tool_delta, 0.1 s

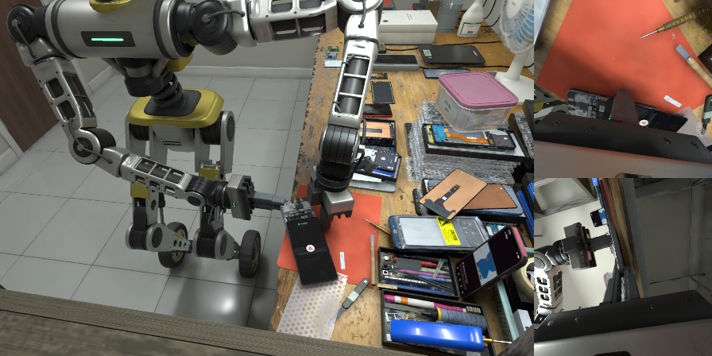R -4 572 528, 97 0 -25, 0 100 1, 7. L 93 563 457, -6 100 -2, 22 0 -98, 0. Camera 1328, -4 68 73, 100 6 0

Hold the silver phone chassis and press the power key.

R499499500500499500493 L501499500500499500503
